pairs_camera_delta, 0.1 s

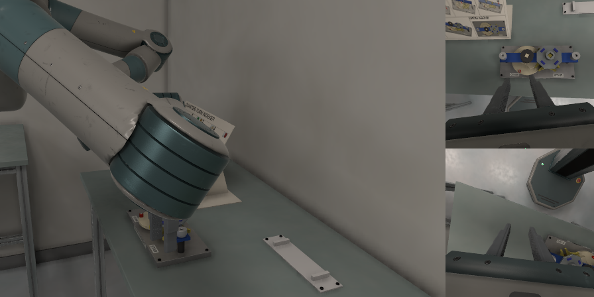R -119 181 859, -4 95 30, -60 -26 76, 46. L -272 77 1166, 33 79 51, 57 27 -78, 48. Base. Camera 592, 4 -95 -30

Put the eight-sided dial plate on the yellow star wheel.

done
